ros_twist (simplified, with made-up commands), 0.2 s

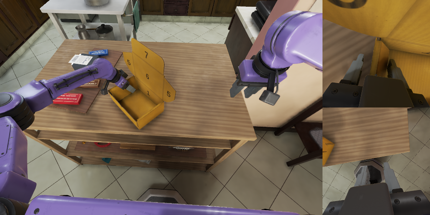R 438 -225 1101, 21 0 -98, 0 -100 0, 34. L 665 211 853, 33 -33 -88, -70 -71 0, 56. Base. Head 3 55. Camera 122 4 1453, 57 3 -82, 6 -100 0

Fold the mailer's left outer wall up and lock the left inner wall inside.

right_twist: {linear: {x: 0.000, y: 0.000, z: 0.000}, angular: {x: 0.00, y: 0.00, z: 0.00}}
right_gripper: {position: 0.034}
left_twist: {linear: {x: -0.014, y: -0.001, z: 0.227}, angular: {x: 0.00, y: 0.00, z: 0.00}}
left_gripper: {position: 0.056}
cmd_vel: {linear: {x: 0.000, y: 0.000}, angular: {z: 0.00}}
head: {pan: 0.00, tilt: 0.00}
